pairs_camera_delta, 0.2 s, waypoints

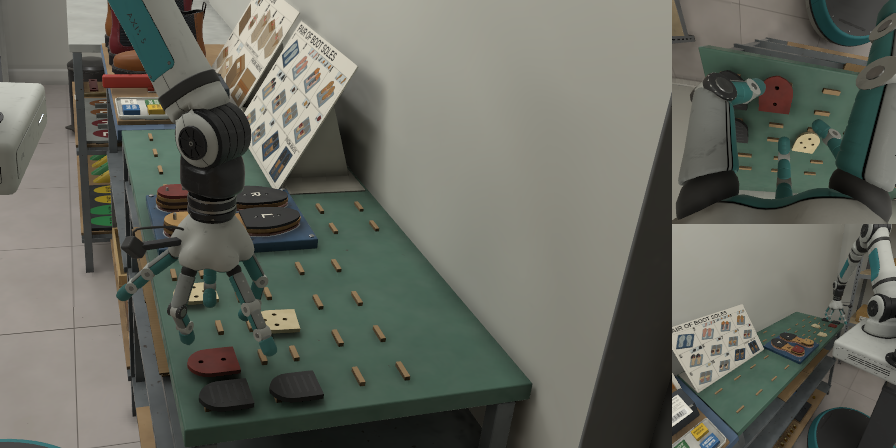R -165 122 1052, -8 90 42, 46 -34 82, 79, tips 0 -47 147, 113 -36 129, 28 38 147, -28 38 147, -113 -37 129. Base. Camera 641, 8 -90 -42

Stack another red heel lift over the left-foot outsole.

position x=+2 y=+20 z=-2 rotation rx=-0.4 ry=+0.1 rz=-0.2 grip=-1 thumb thumb_x=+0 thumb_y=+0 thumb_z=+0 index index_x=-1 index_y=+0 index_z=+0 middle middle_x=+0 middle_y=+0 middle_z=+0 ring ring_x=+0 ring_y=+0 ring_z=+0 little little_x=+0 little_y=+0 little_z=+0 | base forward=+0 left=+0 turn_left=+0.0
